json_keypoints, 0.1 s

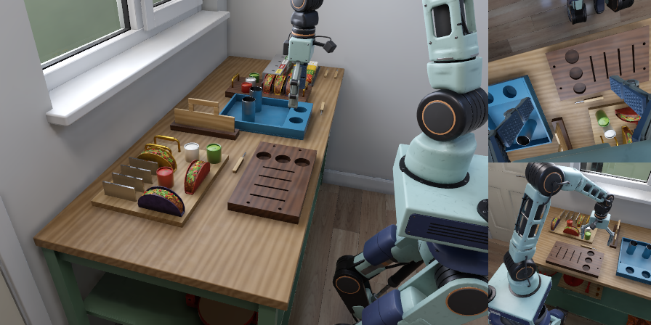R 390 -257 240, 0 0 -100, 0 100 0, 138. Base. Camera 256 840 707, 22 -81 -54, -96 -27 2
{"arm": {"points": [390.1, -256.6, 359.6, 390.2, -335.7, 239.6, 390.2, -177.7, 239.6]}, "base": [0.0, 0.0, 0.000]}

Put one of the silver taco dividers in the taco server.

{"arm": {"points": [390.2, -256.6, 343.6, 390.2, -335.7, 223.6, 390.2, -177.7, 223.6]}, "base": [0.1, -0.2, 0.000]}
